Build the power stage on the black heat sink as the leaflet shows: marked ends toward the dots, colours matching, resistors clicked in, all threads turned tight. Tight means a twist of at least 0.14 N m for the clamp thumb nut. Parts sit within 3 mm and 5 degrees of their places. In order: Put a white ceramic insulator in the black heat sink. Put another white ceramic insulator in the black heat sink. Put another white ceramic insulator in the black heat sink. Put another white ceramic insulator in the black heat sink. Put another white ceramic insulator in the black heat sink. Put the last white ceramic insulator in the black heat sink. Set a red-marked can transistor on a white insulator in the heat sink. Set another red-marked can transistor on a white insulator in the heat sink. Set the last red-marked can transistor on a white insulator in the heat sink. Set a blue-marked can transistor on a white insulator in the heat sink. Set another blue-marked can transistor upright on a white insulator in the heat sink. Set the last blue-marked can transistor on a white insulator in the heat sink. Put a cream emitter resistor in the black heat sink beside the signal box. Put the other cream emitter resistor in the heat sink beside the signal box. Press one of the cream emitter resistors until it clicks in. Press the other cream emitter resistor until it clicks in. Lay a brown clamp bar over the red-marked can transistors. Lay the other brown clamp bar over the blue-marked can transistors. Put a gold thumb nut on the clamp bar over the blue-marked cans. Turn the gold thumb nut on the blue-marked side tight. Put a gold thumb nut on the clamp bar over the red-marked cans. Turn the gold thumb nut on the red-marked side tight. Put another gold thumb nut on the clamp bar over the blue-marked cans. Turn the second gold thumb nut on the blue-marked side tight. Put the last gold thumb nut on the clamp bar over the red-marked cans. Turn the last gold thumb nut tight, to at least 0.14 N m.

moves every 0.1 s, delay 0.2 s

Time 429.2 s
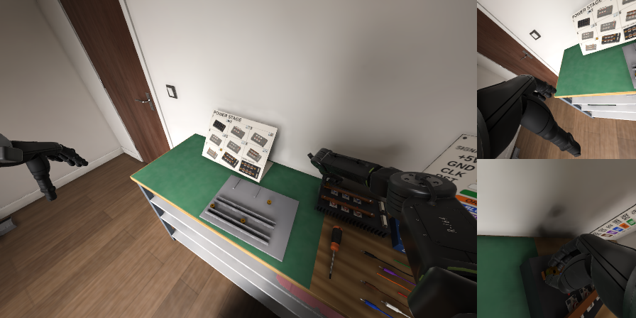C541 R605643374500600500599500517012t512527604i520550605m505553605r492537547l482535543e595570300 L406563311500600499513499401081t513510603i518411604m503410605r489410602l476412586e371543226

hold
hold
R502498496500499499500t502512496i499495498m500492497
R502498496500497499500t499500500i500499500m500499500
R501499497500489500500t500499500i500501500m500501500
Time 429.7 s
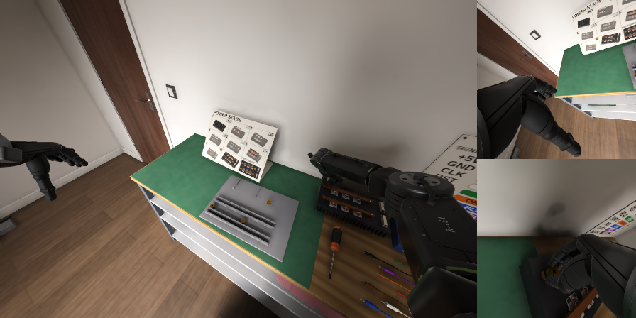C541 R605643374500600500599500516012t512527604i520551605m505553605r492537547l482535543e595570300 L406563310500600499513499401081t513510603i518411604m503410605r489410602l476412586e371544225

R501499497500479500500t500499500i499502500m500502500
R501500498500464500500t500499500i499502500m500502500
R501500499500450500500t500498500i499502500m500503500e531490475
R500501499500441500500t500495500i500505500m500503500r500498502l500500501
